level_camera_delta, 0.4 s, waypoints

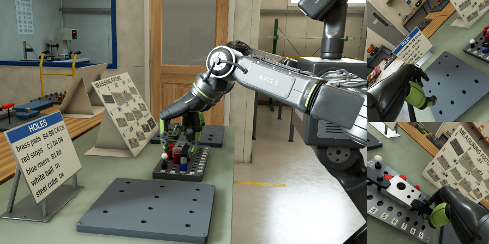R 36 340 1259, 0 100 0, -99 0 15, 10, tips 15 29 124, 15 62 125, 6 45 63, -10 43 56, -22 42 51. L -5 243 796, 0 100 0, 95 0 -32, 28, tips 15 -17 124, 15 -77 125, 6 -43 75, -10 -40 66, -22 -39 60. Base. Camera 399, 0 22 97, 100 -2 0

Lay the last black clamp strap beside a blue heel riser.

R500498501500500500499t501499500i500501500m500500500r500499500l500500501 L500500500t500500500i500499500m500500500r500500500l500500500 B500500500
